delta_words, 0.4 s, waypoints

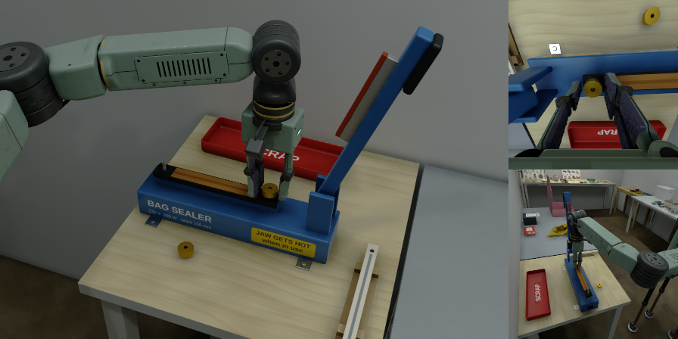R 45 628 730, 1 100 0, -92 1 39, 36. Base. Camera 736, 2 63 77, 100 -3 0

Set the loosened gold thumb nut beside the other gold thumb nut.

R right 0 cw 50 close 17 B500500500
